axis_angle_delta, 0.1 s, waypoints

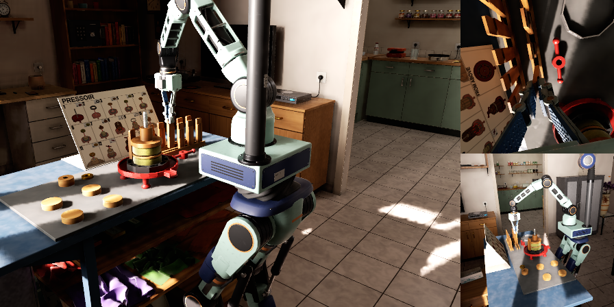R 547 -117 973, 1 0 -100, -99 -10 -1, 7. Base. Camera -650 911 1363, 61 -72 -33, -76 -65 1

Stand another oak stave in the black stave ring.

position: -0.9 3.4 1.7; rotation: -0.01 0.01 1.00 26.4; gripper: 0.0
base: 0.0 0.0 0.0
